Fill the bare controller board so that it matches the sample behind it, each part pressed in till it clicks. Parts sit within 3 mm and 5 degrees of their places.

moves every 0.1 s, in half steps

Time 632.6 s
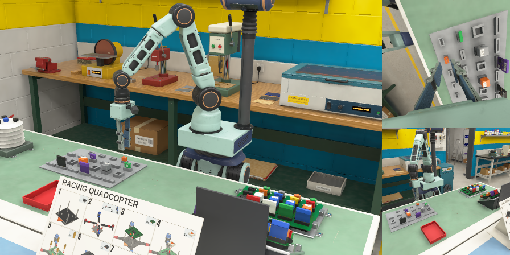C519 R432666673500600500451500413028e491533690

hold
hold
hold
R500500500
R500504500
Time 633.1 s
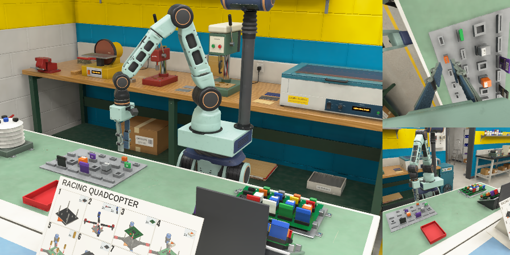C519 R432667673500600500451500413028e490533689

R499520498
R501538497
R501544497
R502540499
R500530500
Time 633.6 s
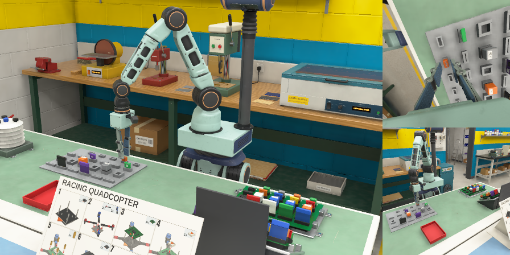C519 R432676673500600500451500413028e484536687

R500520500
hold
hold
hold
R500500500500500500472
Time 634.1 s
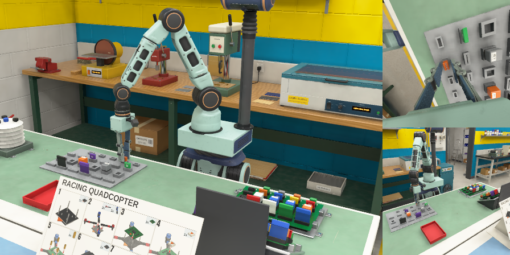C519 R432678673500600500451500413028e482537687

hold
hold
hold
hold
hold
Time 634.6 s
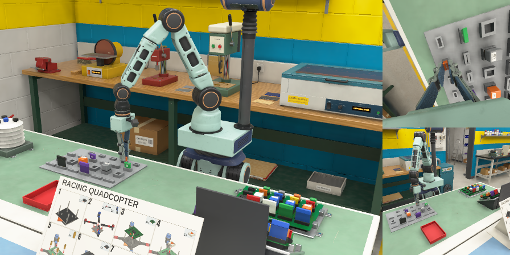C519 R432678673500600500451500413013e482537687

hold
hold
R500478500
R502458495
R516448473
R531452446
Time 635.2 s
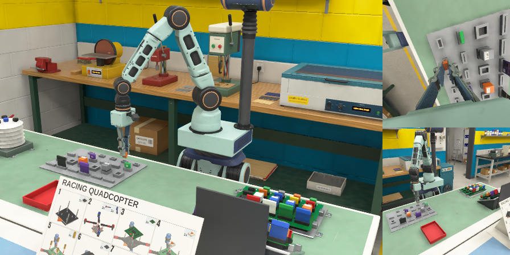C519 R433671670499600500451500413013e488534688

R546468423
R555486413
R563496411
R570498412
R574498417
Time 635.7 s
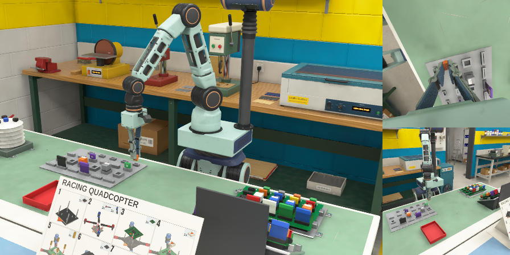C519 R449666647499600501451500413013e497532683

R577500420
R581500425
R584498428
R590498432
R590500437
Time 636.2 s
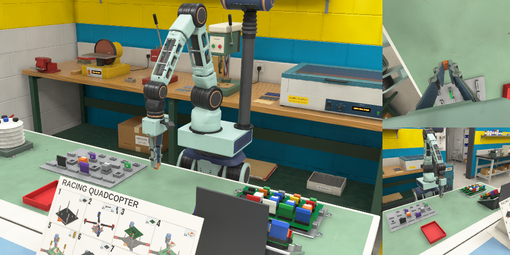C519 R472666627499600501451500413013e503532678

R592500443
R598500447
R600500452
R603498455
R603498462
